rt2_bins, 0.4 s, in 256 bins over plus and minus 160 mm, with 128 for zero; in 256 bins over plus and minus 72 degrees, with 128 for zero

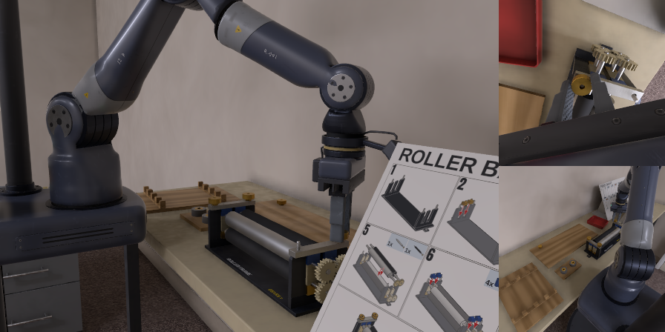R 367 -452 115, -1 0 -100, -82 -58 1, 26. Base. Camera -94 -979 337, 48 86 -17, 87 -49 0

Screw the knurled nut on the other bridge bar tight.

0 128 128 128 127 128 44 217 128 128 128
